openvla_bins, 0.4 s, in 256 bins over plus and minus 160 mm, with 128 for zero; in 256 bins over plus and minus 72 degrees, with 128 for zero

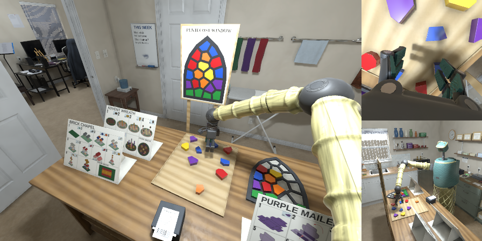R 189 165 980, 0 84 55, 13 -54 83, 81. Base. Head 0 33. Camera 1627, 0 -83 -55

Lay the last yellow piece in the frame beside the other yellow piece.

57 115 159 129 133 131 185 128 128 128 128 128
